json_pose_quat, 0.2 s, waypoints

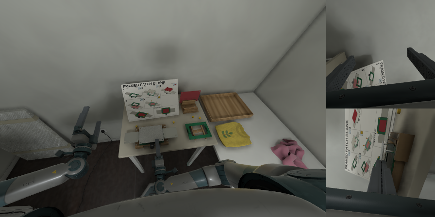R 434 -10 134, 100 0 -4, -4 0 -100, 0. L 532 327 351, 100 1 0, 0 0 100, 128. Base. Head -8 51. Camera 129 -8 856, 63 -9 -78, -14 -99 0
{"right": {"position": [0.434, -0.010, 0.134], "rotation": [0.492, -0.509, 0.509, -0.489], "gripper": 0.000}, "left": {"position": [0.532, 0.327, 0.351], "rotation": [0.497, 0.497, 0.504, 0.502], "gripper": 0.128}, "base": [0.000, 0.000, 0.000], "head": [-0.137, 0.885]}

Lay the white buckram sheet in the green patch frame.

{"right": {"position": [0.434, -0.010, 0.127]}, "left": {"position": [0.532, 0.326, 0.351]}}
